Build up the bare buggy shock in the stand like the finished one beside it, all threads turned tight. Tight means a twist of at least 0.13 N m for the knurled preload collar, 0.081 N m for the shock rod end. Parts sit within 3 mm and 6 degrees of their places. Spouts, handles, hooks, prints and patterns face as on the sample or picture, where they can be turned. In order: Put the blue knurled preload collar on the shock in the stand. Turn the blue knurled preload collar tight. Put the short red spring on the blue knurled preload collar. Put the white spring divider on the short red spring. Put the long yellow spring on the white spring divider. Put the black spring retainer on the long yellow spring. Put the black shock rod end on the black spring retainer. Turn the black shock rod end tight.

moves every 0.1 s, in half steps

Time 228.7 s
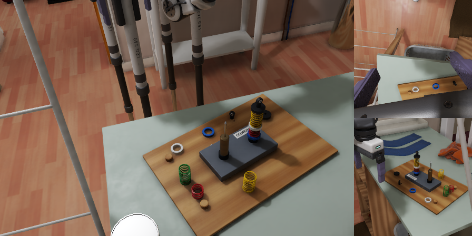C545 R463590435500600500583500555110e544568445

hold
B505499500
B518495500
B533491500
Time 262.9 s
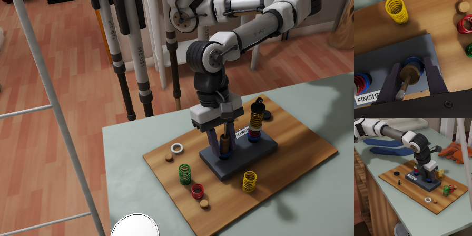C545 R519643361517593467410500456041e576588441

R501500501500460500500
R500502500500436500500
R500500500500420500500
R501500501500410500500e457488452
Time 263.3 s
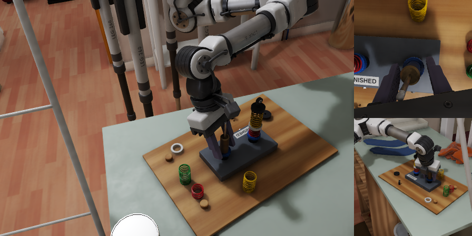C545 R520643361529593477437500422041e570584434

R501500504500406500500
R500500503500404500500
R500498503500406500500
R500500503500418500500
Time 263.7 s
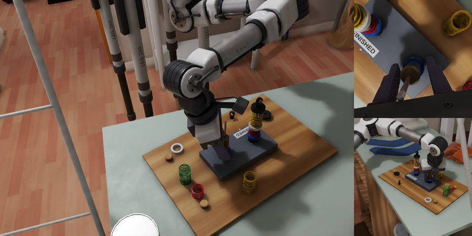C545 R520643362537593501504500400041e561583425

R501500501500436500485
R500500500501462501500
R500500500500482500500
R500500500500494500500
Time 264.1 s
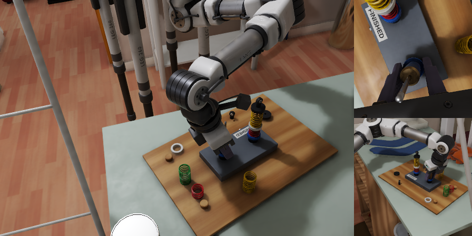C545 R520643362535593513536500407031e558584422

hold
hold
R500500500500500500494
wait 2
R500500500500522500500
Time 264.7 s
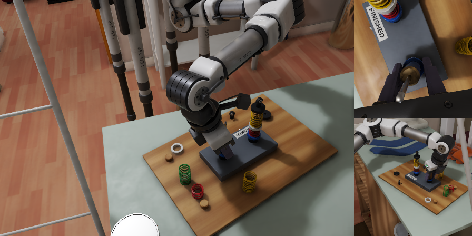C545 R520643362535593513535500406031e558584422

R499500499500544500500
R499500499500564500500
R500502497500580500500e529502528
R499502499500590500500
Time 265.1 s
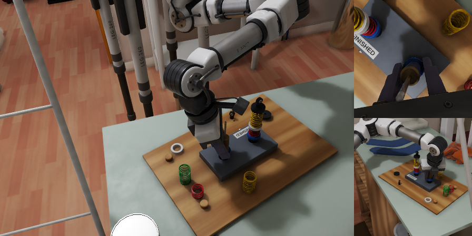C545 R520643361537593494483500401031e562583426

R499502499500594500500
R499502499500596500500
R497502500499594501500
R497502500499580501500
